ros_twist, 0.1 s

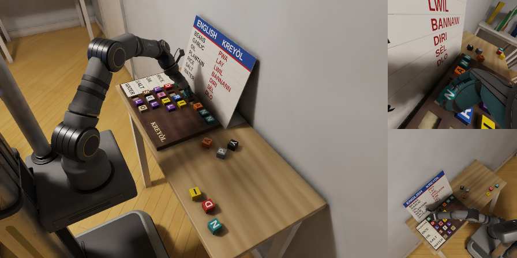R 528 229 47, 35 18 -92, 3 -98 -18, 26, tips 14 19 105, 18 57 105, 3 57 105. Base. Camera 101 -632 755, 34 64 -69, 88 -47 0

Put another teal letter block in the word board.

twist: {linear: {x: 0.020, y: 0.015, z: -0.031}, angular: {x: -0.42, y: 0.51, z: 0.02}}
gripper: {position: 0.011}
thumb: {thumb_x: 0.000, thumb_y: 0.000, thumb_z: 0.000}
index: {index_x: 0.000, index_y: 0.000, index_z: 0.000}
middle: {middle_x: 0.000, middle_y: 0.000, middle_z: 0.000}
cmd_vel: {linear: {x: 0.000, y: 0.000}, angular: {z: 0.00}}
